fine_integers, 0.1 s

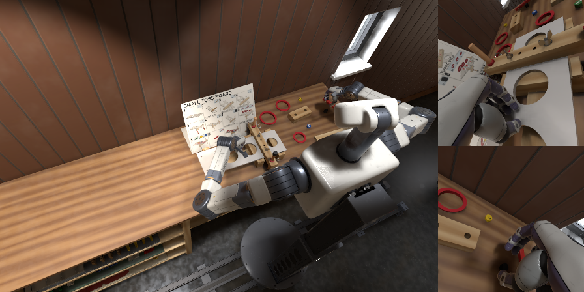R 533 -493 162, 0 0 -100, 99 -17 0, 34, tips 15 22 124, 23 71 125, 6 71 125, -10 40 66, -22 39 60. L 481 115 78, 6 -9 -99, -49 86 -11, 14, tips 14 -32 124, 21 -61 126, 4 -61 125, -13 -62 122, -27 -64 109. Base. Camera -200 616 1362, 48 -27 -84, -40 -91 6
53287,-49253,16168,-24026,-20223,-91,3406,1512,2233,12442,2332,7130,12510,639,7149,12544,-1016,3991,6626,-2157,3875,5988,48060,11482,7795,-7975,29991,-1613,1367,1434,-3220,12404,2111,-6073,12585,437,-6103,12510,-1266,-6181,12186,-2716,-6384,10942,0,0,0

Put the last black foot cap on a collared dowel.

55047,-53007,11068,-25762,-18097,62,3390,1537,2276,12448,2334,7125,12512,642,7143,12547,-1021,3983,6628,-2110,3929,5946,47894,11242,7214,-7998,30062,-1666,1145,1970,-3428,12359,2110,-6113,12530,437,-6080,12438,-1268,-6177,12189,-2704,-6384,10943,1,-13,-1
